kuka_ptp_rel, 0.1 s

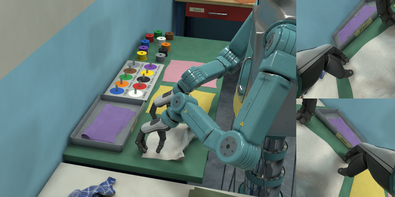R joints 26 12 -62 100 -10 -87 66, 405 -30 22, -1 -4 -100, 100 -8 -1, 29, tips 15 25 125, 21 69 125, 4 69 126. L joints 22 34 -54 111 3 -74 57, 416 155 22, 0 4 -100, -100 2 0, 29, tips 15 -24 125, 21 -68 125, 4 -69 125. Torso joints 390. Base. Camera 229 1361 917, 15 -86 -49, -98 -18 2

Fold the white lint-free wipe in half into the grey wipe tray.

R: PTP_REL {A1 -0.25, A2 0.04, A3 -0.13, A4 -0.33, A5 -0.24, A6 0.45, A7 0.22}
R: GRIP(29.3)
L: PTP_REL {A1 -0.13, A2 -0.12, A3 -0.07, A4 -0.47, A5 -0.21, A6 0.43, A7 0.06}
L: GRIP(29.8)
